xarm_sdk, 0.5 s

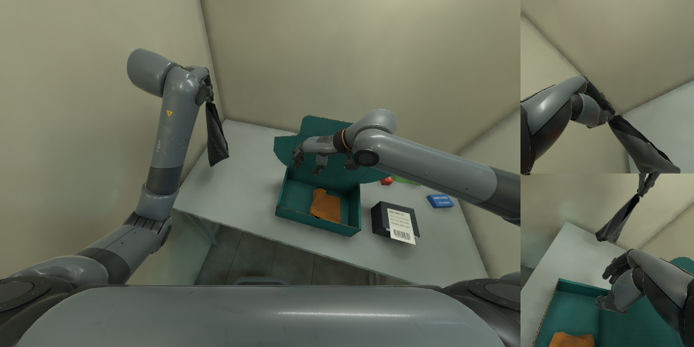R 465 -148 240, -3 6 -100, 59 81 3, 36, tips 17 21 123, 26 73 124, 6 73 125, -15 73 121. L 636 164 378, 35 -6 -94, -93 12 -35, 0, tips 15 -45 123, 24 -49 125, 6 -49 125, -13 -48 121. Base. Head 0 54. Camera 123 0 684, 58 0 -81, 0 -100 0
right.set_servo_cartesian([465.1, -147.8, 239.7, 178.3, -3.7, 144.1])
right.set_gripper_position(318)
right.move_thumb(16.8, 20.7, 123.5)
right.move_index(25.9, 73.0, 124.4)
right.move_middle(5.6, 73.2, 124.5)
right.move_ring(-14.9, 73.2, 121.3)
left.set_servo_cartesian([635.8, 163.9, 377.7, -159.4, -0.5, -97.7])
left.set_gripper_position(0)
left.move_thumb(14.9, -44.5, 122.8)
left.move_index(23.7, -49.3, 124.5)
left.move_middle(5.6, -48.7, 125.2)
left.move_ring(-12.6, -48.0, 121.3)
base.move(0.0, 0.0, 0.0)
head.move(0.1, 54.4)

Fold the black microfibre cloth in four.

right.set_servo_cartesian([476.7, -108.5, 230.6, 177.4, -7.1, 125.1])
right.set_gripper_position(319)
right.move_thumb(16.8, 21.0, 123.5)
right.move_index(25.7, 72.4, 124.4)
right.move_middle(5.6, 72.8, 124.5)
right.move_ring(-14.7, 72.8, 121.2)
left.set_servo_cartesian([632.4, 160.9, 380.8, -159.4, -0.6, -88.1])
left.move_thumb(21.5, -76.5, 104.9)
left.move_index(22.1, -30.0, 114.7)
left.move_middle(5.6, -37.4, 118.4)
left.move_ring(-12.3, -48.8, 121.2)
